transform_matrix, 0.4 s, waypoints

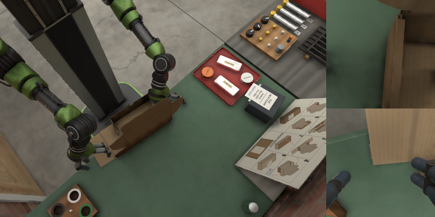R 374 -239 54, 22 8 -97, 13 99 11, 80, tips 0 -49 146, 12 48 147, -12 48 147. L 410 120 11, 47 -5 -88, -14 -99 -2, 126, tips 0 85 139, 12 -84 141, -12 -85 140. Base. Camera 702 -137 989, -30 24 -92, 69 72 -4
right matrix: -0.968 0.127 0.215 0.374 0.146 0.986 0.076 -0.239 -0.202 0.105 -0.974 0.054; gripper: 0.080; thumb: 0.000 -0.049 0.146; index: 0.012 0.048 0.147; middle: -0.012 0.048 0.147
left matrix: 0.870 -0.137 0.473 0.410 -0.131 -0.990 -0.046 0.120 0.475 -0.022 -0.880 0.011; gripper: 0.126; thumb: 0.000 0.085 0.139; index: 0.012 -0.084 0.141; middle: -0.012 -0.085 0.140
base: 0.000 0.000 0.000

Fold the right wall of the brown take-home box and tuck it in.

right matrix: -0.967 0.125 0.221 0.438 0.147 0.985 0.087 -0.265 -0.206 0.117 -0.971 0.054; gripper: 0.081; thumb: 0.000 -0.050 0.146
left matrix: 0.872 -0.137 0.469 0.409 -0.134 -0.990 -0.040 0.120 0.470 -0.028 -0.882 0.006; thumb: 0.000 0.080 0.142; middle: -0.012 -0.076 0.144
